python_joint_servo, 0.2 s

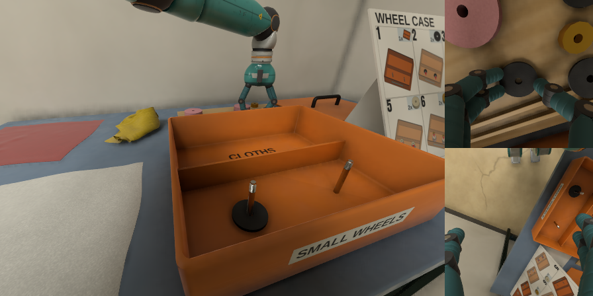R joints 112 52 -48 115 124 -110 8, 293 -83 343, 0 0 -100, 0 100 0, 126, tips 0 -75 146, 12 74 147, -12 74 147. L joints 84 47 -75 38 -87 82 -47, 621 359 26, 0 0 -100, 57 -82 0, 34, tips 0 26 146, 12 -26 147, -12 -24 147. Torso joints 478. Base. Head 45 30. Camera 172 64 196, 61 61 -50, 71 -71 0
right.servo_j([1.953, 0.907, -0.840, 2.000, 2.160, -1.924, 0.141])
right.gripper.move(0.126)
right.move_thumb(0.000, -0.075, 0.146)
right.move_index(0.012, 0.074, 0.147)
right.move_middle(-0.012, 0.074, 0.147)
left.servo_j([1.475, 0.819, -1.307, 0.667, -1.516, 1.436, -0.823])
left.gripper.move(0.034)
left.move_thumb(0.000, 0.026, 0.146)
left.move_index(0.012, -0.026, 0.147)
left.move_middle(-0.012, -0.024, 0.147)
torso.move(0.478)
base.move(0.000, 0.000, 0.000)
head.move(0.786, 0.523)

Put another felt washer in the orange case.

right.servo_j([1.954, 0.906, -0.840, 1.999, 2.160, -1.925, 0.141])
left.servo_j([1.476, 0.821, -1.307, 0.669, -1.516, 1.438, -0.822])
left.gripper.move(0.017)
left.move_thumb(0.000, 0.019, 0.144)
left.move_index(0.012, -0.020, 0.145)
left.move_middle(-0.012, -0.020, 0.146)
